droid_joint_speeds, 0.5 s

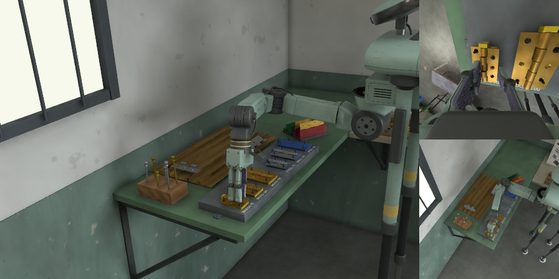R joints 0 96 -79 106 -82 84 -73, 496 448 61, -7 25 -97, 0 -97 -25, 34. Torso joints 617. Base. Camera -169 1510 768, 54 -75 -38, -83 -56 -6

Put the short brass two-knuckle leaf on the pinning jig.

[0.00, 0.00, 0.00, 0.00, 0.00, 0.00, 0.00, 0.59, 0.000, 0.000, 0.000, 0.000]
